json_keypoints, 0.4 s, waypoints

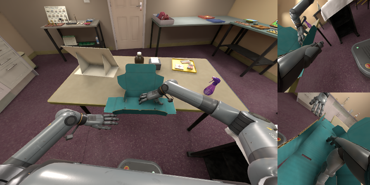R 536 -44 719, 0 1 -100, -1 100 1, 96, tips 17 -37 106, 32 130 107, 6 131 107, -21 131 104. L 325 259 716, 2 -7 -100, -40 92 -7, 28, tips 58 -103 74, 33 -142 96, 6 -153 101, -22 -144 97. Base. Head 6 49. Camera 124 7 1309, 66 6 -75, 10 -100 0
{"right": {"points": [536.5, -45.6, 839.1, 536.6, -102.0, 718.4, 535.9, 13.9, 719.9], "thumb": [17.1, -36.9, 106.2], "index": [31.8, 129.6, 106.5], "middle": [5.6, 131.2, 107.0], "ring": [-20.5, 131.1, 103.5]}, "left": {"points": [322.7, 266.9, 835.6, 315.9, 280.6, 714.2, 335.0, 236.5, 717.7], "thumb": [57.5, -103.2, 73.7], "index": [33.3, -142.4, 96.2], "middle": [5.6, -153.3, 101.0], "ring": [-21.9, -144.1, 96.8]}, "base": [0.0, 0.0, 0.000], "head": [0.097, 0.850]}

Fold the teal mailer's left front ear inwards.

{"right": {"points": [537.3, -45.4, 824.5, 535.3, -105.5, 705.6, 534.3, 10.5, 703.5], "thumb": [17.8, -34.2, 108.1], "index": [31.7, 129.5, 106.6], "middle": [5.6, 121.9, 112.7], "ring": [-20.4, 130.3, 104.5]}, "left": {"points": [389.7, 281.2, 839.8, 381.8, 295.3, 718.4, 401.3, 251.1, 721.7], "thumb": [57.4, -103.2, 73.4], "index": [33.4, -143.1, 96.6], "middle": [5.6, -153.0, 101.3], "ring": [-22.2, -144.1, 96.8]}, "head": [0.095, 0.849]}
